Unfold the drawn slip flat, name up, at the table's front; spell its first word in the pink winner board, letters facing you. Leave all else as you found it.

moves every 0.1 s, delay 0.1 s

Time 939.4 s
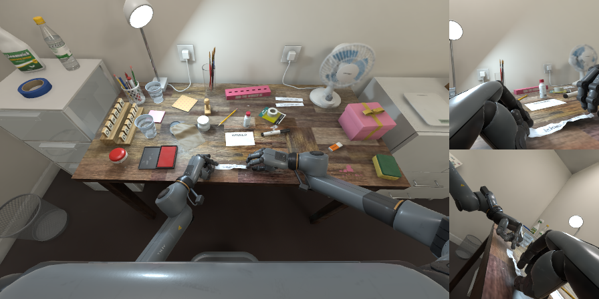C555 R530651336440579515424438519011t517534623i525562625m506562625r487541566e613589259 L491652338561565544505553415000t524457581i523453624m506456575r487460567e434618216 E500555

R502499499t499495501
R502499499
R504498499
R508494498499500498500
R512489498499500496500
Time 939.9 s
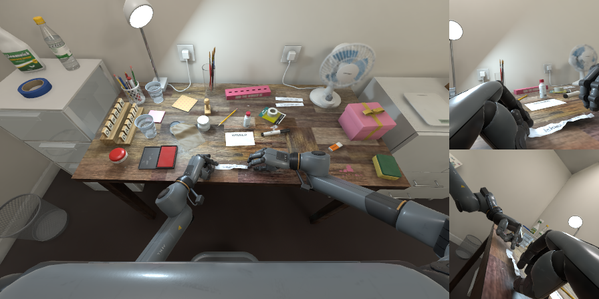C555 R532649335441580515423440520016t516529624i525562625m506562625r487541566e615587258 L491652338561565544505553415000t524457581i523453624m506456575r487460567e434618216 E500555

R513482497499500495500t501502500
R513479497499500495500
R510481498499500496500
R506486499499499497500
R503493499
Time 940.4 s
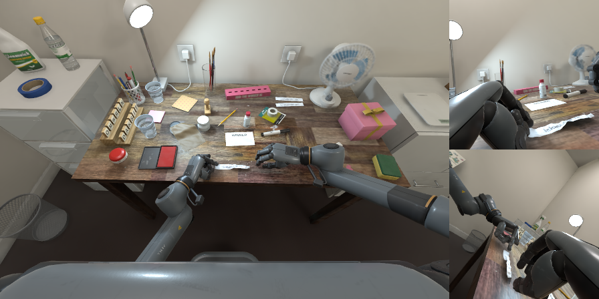C555 R538640334448585513418447520014t517531624i525562625m506562625r487541566e621576258 L491652338561565545505553415000t524457581i523453624m506456575r487460567e434618216 E500555

hold
R500500500
hold
L501499500
L507495500501500500500
L515490500501500499500
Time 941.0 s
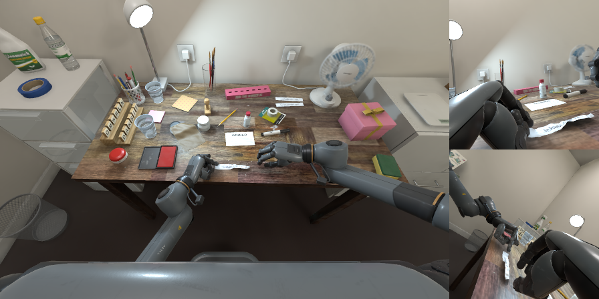C555 R539640334448585513418447520014t517531624i525562625m506562625r487541566e622576257 L493651338561565545505554416000t524457581i523453624m506456575r487460567e435618216 E500555

L527492500
L535497500
L537501500
L533504499
L522508499
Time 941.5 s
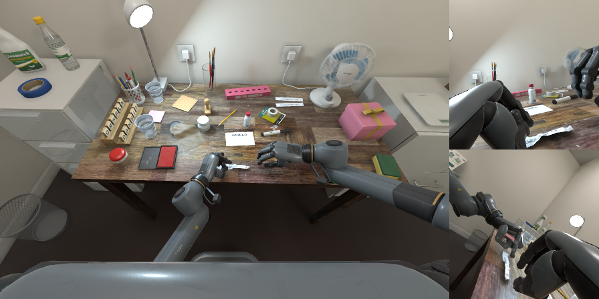C555 R538640334448585513418447520014t517531624i525562625m506562625r487541566e622576257 L508649338562564545505554416000t524457581i523453624m506456575r487460567e449619216 E500555

L512511499
L505510500
L501508500
L499507500
L499505499
